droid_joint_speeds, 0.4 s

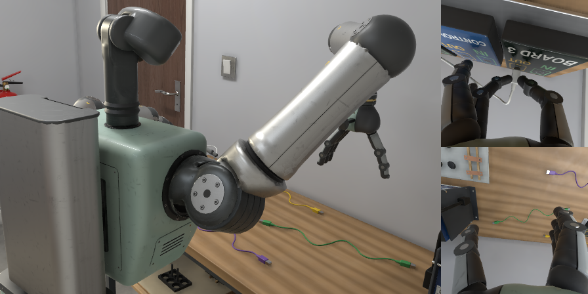R joints -27 147 41 97 -80 47 45, 505 -295 1080, 0 0 -100, 0 100 0, 126, tips 0 -75 145, 23 74 147, 0 74 147, -23 74 147. L joints 89 50 -108 51 -23 19 10, 823 452 839, 73 -26 -64, 21 96 -15, 7, tips 0 14 143, 23 -77 146, 0 -11 145, -23 -77 145. Torso joints 602. Base. Camera -479 -640 1427, 76 58 -30, 61 -79 4

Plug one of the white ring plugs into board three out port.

[0.00, 0.00, 0.00, 0.00, 0.00, 0.00, 0.00, 0.00, 0.000, 0.000, 0.000, 0.000, 0.000, 0.000, 0.000, 0.000, 0.000, 0.000, 0.000, 0.000, -0.12, 0.07, 0.08, 0.04, 0.21, 0.05, -0.06, 1.00, 0.000, 0.000, 0.000, 0.000, 0.000, 0.000, 0.000, 0.000, 0.000, 0.000, 0.000, 0.000, 0.000, 0.000, 0.000, 0.000]
